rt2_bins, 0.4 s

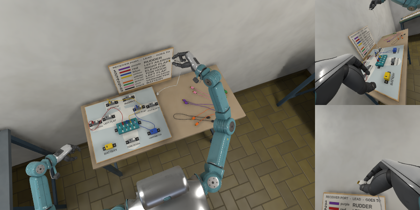R 697 -268 507, 52 71 -46, 80 -22 56, 4, tips 17 33 125, 16 60 126, 6 45 64. L 467 390 242, -4 -31 -95, -76 63 -17, 16, tips 15 -25 124, 15 -68 125, 7 -44 74. Base. Camera 94 21 1356, 41 -13 -90, -33 -94 -2

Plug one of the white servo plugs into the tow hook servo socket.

0 106 153 89 77 148 117 255 128 131 126 129 123 126 128 128 127 128 128 128 128 128 128 214 128 128 128 128 128 128 128 128 128 128 128 128
